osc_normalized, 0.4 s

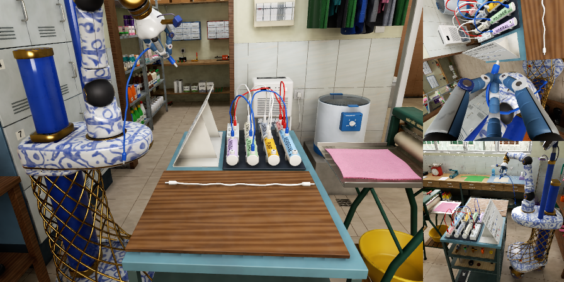R 372 -159 1275, 21 64 -74, -68 -45 -58, 0, tips 0 -8 148, 5 3 147, -8 7 148. Base. Camera 582 -1065 1345, -8 93 -37, 100 7 -4

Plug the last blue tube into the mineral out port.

[0.000, 0.000, 0.000, 0.000, 0.000, 0.000, 1.00, 0.000, 0.000, 0.000, 0.000, 0.000, 0.000, 0.000, 0.000, 0.000, 0.000, 0.014, 0.000]
